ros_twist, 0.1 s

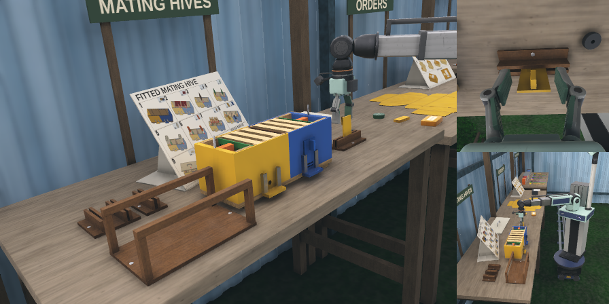R 588 -361 89, 0 0 -100, -88 -48 0, 62. Camera 1206 748 408, -19 -93 -31, -97 23 -10

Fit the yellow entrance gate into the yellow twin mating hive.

twist: {linear: {x: 0.000, y: 0.000, z: 0.000}, angular: {x: 0.00, y: 0.00, z: 0.00}}
gripper: {position: 0.022}
